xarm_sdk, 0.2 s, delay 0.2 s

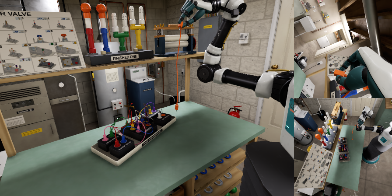R 416 -269 612, 75 9 -65, 41 71 57, 3, tips 16 33 124, 16 58 126, 6 44 65, -10 42 58, -22 41 53. Base. Camera 386 512 547, 24 -92 -32, -97 -23 -6
arm.set_servo_cartesian([416.4, -268.8, 611.8, 138.7, 29.9, 126.4])
arm.set_gripper_position(22)
arm.move_thumb(16.4, 33.5, 124.5)
arm.move_index(15.8, 58.0, 125.6)
arm.move_middle(6.2, 44.0, 64.5)
arm.move_ring(-10.1, 42.5, 58.0)
arm.move_little(-21.8, 41.1, 52.7)
base.move(0.0, 0.0, 0.0)

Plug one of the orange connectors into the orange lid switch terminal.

arm.set_servo_cartesian([418.7, -264.2, 605.3, 139.2, 29.8, 126.9])
arm.set_gripper_position(0)
arm.move_thumb(15.8, 40.6, 122.5)
arm.move_index(16.7, 50.2, 122.8)
arm.move_middle(6.2, 44.0, 64.7)
arm.move_ring(-10.2, 42.6, 57.5)
arm.move_little(-21.5, 41.1, 52.8)
base.move(0.0, 0.1, 0.0)
